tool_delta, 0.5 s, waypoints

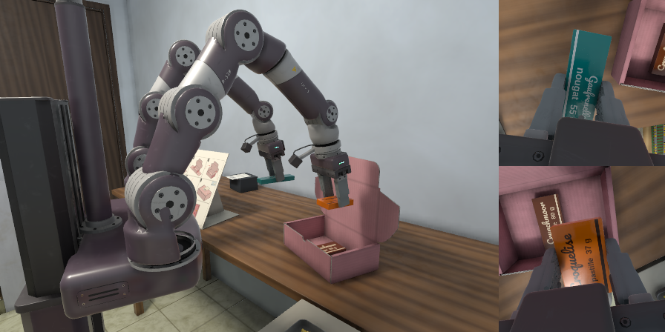R 218 244 731, 22 97 9, 39 0 -92, 49. L 85 236 960, 22 97 9, 39 0 -92, 35. Base. Camera 446, -1 20 98, 100 3 0

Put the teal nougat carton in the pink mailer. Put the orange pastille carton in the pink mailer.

R486500570500500500498 L484500568500500500498 B500500500
